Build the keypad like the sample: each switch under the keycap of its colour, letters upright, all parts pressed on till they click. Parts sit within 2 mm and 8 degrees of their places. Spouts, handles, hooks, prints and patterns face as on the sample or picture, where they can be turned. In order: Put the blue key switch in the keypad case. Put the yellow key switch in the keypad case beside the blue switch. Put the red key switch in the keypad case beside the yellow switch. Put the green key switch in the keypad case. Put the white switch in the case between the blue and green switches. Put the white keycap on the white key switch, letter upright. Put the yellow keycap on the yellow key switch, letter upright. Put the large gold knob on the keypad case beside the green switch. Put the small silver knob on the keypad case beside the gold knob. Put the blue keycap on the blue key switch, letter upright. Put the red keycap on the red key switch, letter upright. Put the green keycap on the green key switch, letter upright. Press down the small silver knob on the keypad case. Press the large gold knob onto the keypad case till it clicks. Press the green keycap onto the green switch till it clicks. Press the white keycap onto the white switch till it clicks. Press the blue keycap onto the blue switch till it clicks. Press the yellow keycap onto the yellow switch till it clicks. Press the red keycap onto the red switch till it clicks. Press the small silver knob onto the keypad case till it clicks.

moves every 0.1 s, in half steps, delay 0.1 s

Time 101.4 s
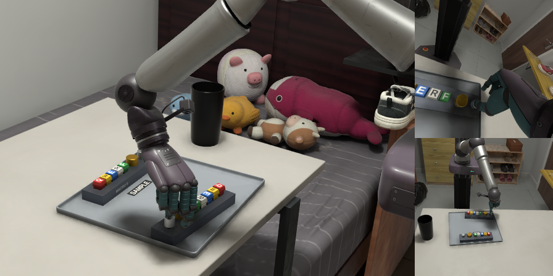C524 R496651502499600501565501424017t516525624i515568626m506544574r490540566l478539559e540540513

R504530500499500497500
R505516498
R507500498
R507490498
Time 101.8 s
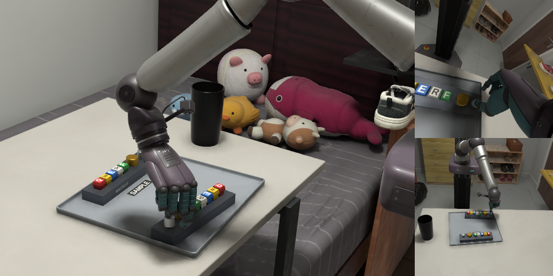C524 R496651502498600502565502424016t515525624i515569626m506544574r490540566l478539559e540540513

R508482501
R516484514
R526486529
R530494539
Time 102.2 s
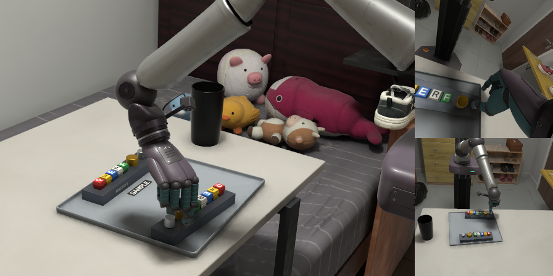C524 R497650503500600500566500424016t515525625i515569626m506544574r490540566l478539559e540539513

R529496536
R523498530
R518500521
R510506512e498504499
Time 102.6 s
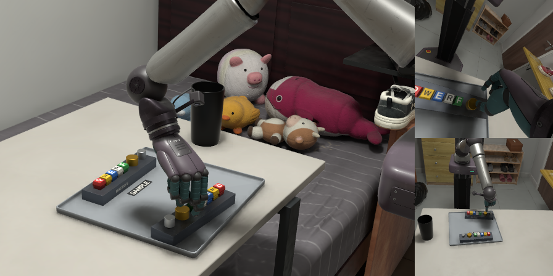C524 R501649509500600500565500424016t515525625i515569626m506544574r490540566l478539559e543537517

R507512505
R504526501
R503536499
R504534501
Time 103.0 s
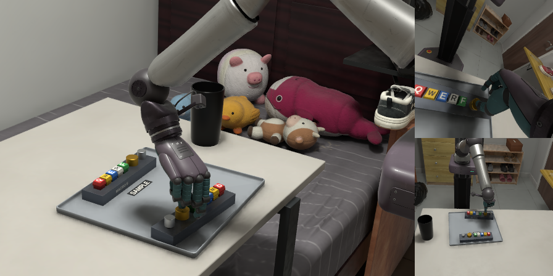C524 R502651510499600500565501424015t516526624i515569626m506544574r490540566l478539559e542538517

R504530500
R505516498
R507500498
R507490498t499498501
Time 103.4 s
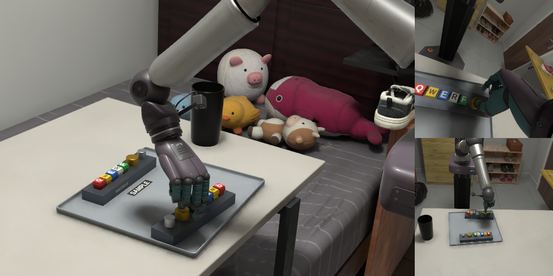C524 R502652510499600502565502424015t515526624i515569626m506544574r490540566l478539559e542538516

R508482503
R514482514t500498501
R524486528t500499500
R529492536t500501500
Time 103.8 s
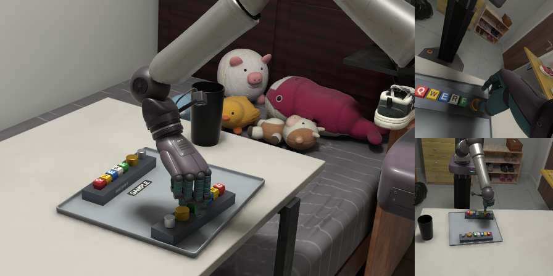C524 R503650511500600500566500424017t515524625i515569626m506544574r490540566l478539559e544536518

R527496536
R522498527
R517500519
R511508510
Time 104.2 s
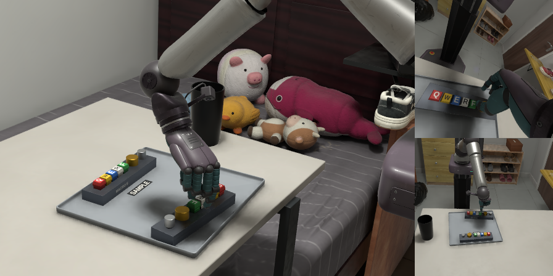C524 R507649516500600500565500424016t515525625i515569626m506544574r490540566l478539559e545535520

R509518505e492514499
R506532502e485524499
R502540501e483528500
R502534501
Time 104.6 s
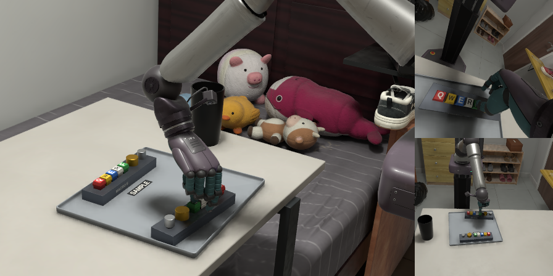C524 R507652517500600500565500424015t515526624i515569626m506544574r490540566l478539559e545536521

Rt500498500
R505516498
R505500498t500496501
R505488498t500495502
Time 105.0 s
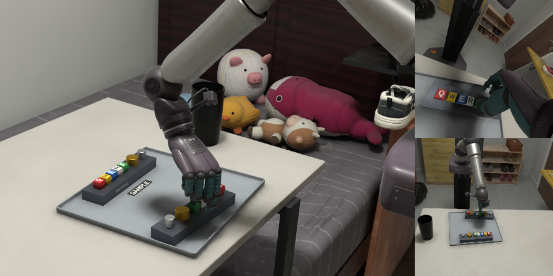C524 R507652517499600502566502424014t515527623i515569626m506544574r490540566l478539559e544536520

R508482503
R517482517
R527486531t500501500
R524494528
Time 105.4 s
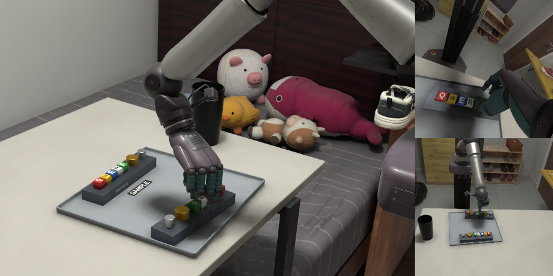C524 R509650519500600500566500424018t515523625i515569626m506544574r490540566l478539559e546534522

R515498518
hold
hold
hold
R504504500
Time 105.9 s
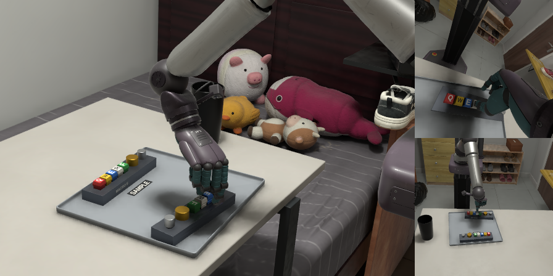C524 R511650522500600500565500424017t515525625i515569626m506544574r490540566l478539559e547534523

R504512500
R505526498
R503536499
R504534500
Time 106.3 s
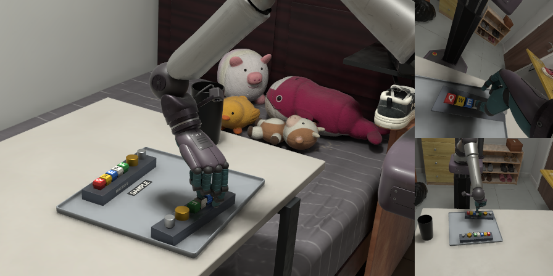C524 R511652522500600501565501424016t515525624i515569626m506544574r490540566l478539559e546535523

R504530500
R505516498
R505500498e499504497
R505490498t499499501e501498496
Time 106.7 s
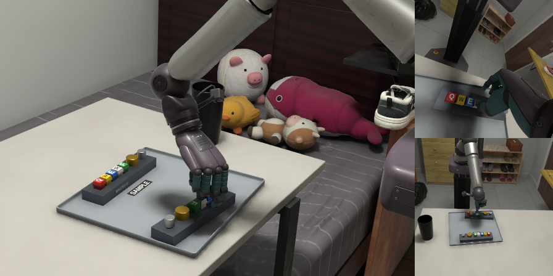C524 R510652522499600502565502424016t515526624i515569626m506544574r490540566l478539559e546535523

R508482501
R517482517
R527488531
R523500530
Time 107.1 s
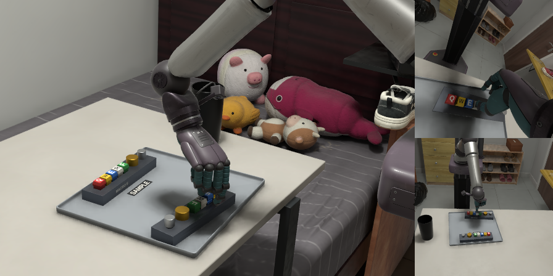C524 R513650524500600500566500424016t514525625i515569626m506544574r490540566l478539559e547533523

R515512518t501500500
R507526505
R504536501
R504534500
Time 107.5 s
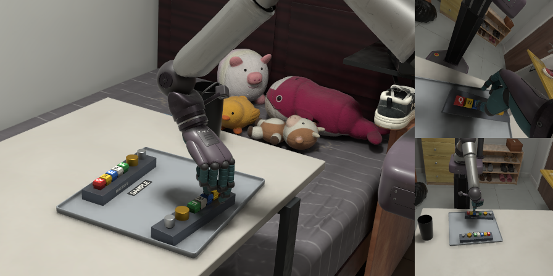C524 R514652526499600501565501424015t515526624i515569626m506544574r490540566l478539559e547534525

R504530500
R505516498t500499501
R505500498t500498501
R505490498
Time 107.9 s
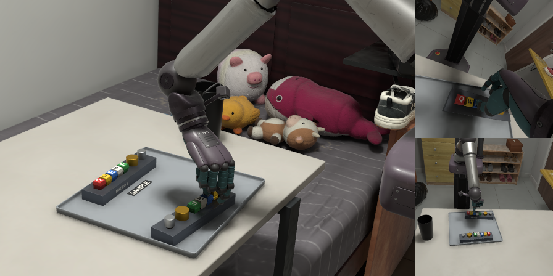C524 R514652526499600502566502424015t515526624i515569626m506544574r490540566l478539559e548534525

R508482501t500498501
R517482517e508490503
R525486530
R524500528t500501500
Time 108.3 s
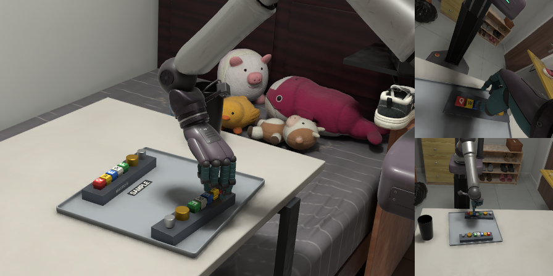C524 R516650528500600500566500424017t515524625i515569626m506544574r490540566l478539559e549533525

R515512518
R506528507
R504536501
R503534499
